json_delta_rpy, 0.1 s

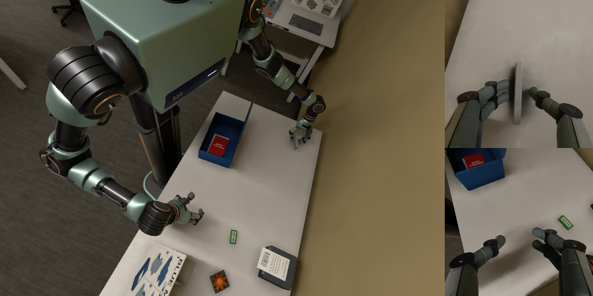R 302 -186 952, 9 52 -85, 100 -5 8, 44, tips 0 -31 145, 12 30 146, -12 30 147. L 443 495 829, 15 -23 -96, -84 -54 0, 32, tips 0 25 146, 12 -24 147, -12 -24 147. Base. Camera 428 -329 1753, -23 45 -86, 75 65 14

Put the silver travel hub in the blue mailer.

{"right": {"position": {"x": -0.3, "y": 0.0, "z": 0.1}, "grip": 0.34}, "left": {"grip": 0.22, "thumb": {"thumb_x": 0.0, "thumb_y": -2.8, "thumb_z": -0.1}, "index": {"index_x": 0.0, "index_y": 1.5, "index_z": 0.0}, "middle": {"middle_x": 0.0, "middle_y": 3.1, "middle_z": 0.1}}}
